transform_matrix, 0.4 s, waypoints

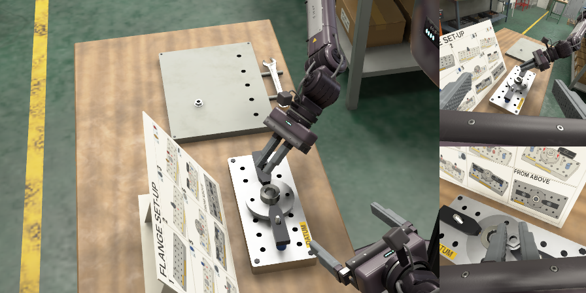R 457 -110 99, 75 24 -61, 31 -95 0, 16. L 491 272 340, 11 -95 -28, -98 -15 13, 110. Base. Camera 901 826 1208, -24 -66 -71, -93 38 -4
right matrix: 0.583 0.306 0.753 0.457 0.186 -0.952 0.243 -0.110 0.791 -0.001 -0.612 0.099; gripper: 0.016
left matrix: 0.164 -0.980 0.112 0.491 -0.261 -0.153 -0.953 0.272 0.951 0.127 -0.281 0.340; gripper: 0.110
base: 0.000 0.000 0.000

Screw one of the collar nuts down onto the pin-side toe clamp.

right matrix: 0.547 0.454 0.703 0.473 0.282 -0.891 0.356 -0.016 0.788 0.003 -0.615 0.101; gripper: 0.000
left matrix: 0.164 -0.980 0.112 0.492 -0.262 -0.153 -0.953 0.273 0.951 0.127 -0.282 0.340
